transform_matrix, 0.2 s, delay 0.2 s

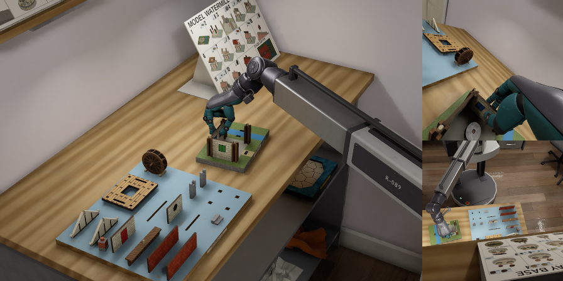R 706 -486 928, 5 11 -99, 100 -4 5, 13, tips 15 34 122, 24 62 123, 6 62 122, -9 31 78, -18 32 69. Base. Camera 336 1049 1954, 20 -80 -56, -97 -24 -2
matrix: 0.036 0.998 0.050 0.706 0.993 -0.041 0.107 -0.486 0.109 0.046 -0.993 0.928; gripper: 0.013; thumb: 0.015 0.034 0.122; index: 0.024 0.062 0.123; middle: 0.006 0.062 0.122; ring: -0.009 0.031 0.078; little: -0.018 0.032 0.069
base: 0.000 0.000 0.000

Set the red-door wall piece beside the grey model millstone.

matrix: 0.045 0.997 0.055 0.711 0.994 -0.051 0.098 -0.467 0.101 0.050 -0.994 0.966; gripper: 0.017; thumb: 0.015 0.032 0.122; index: 0.024 0.063 0.123; middle: 0.007 0.064 0.122; ring: -0.009 0.031 0.077; little: -0.018 0.032 0.071
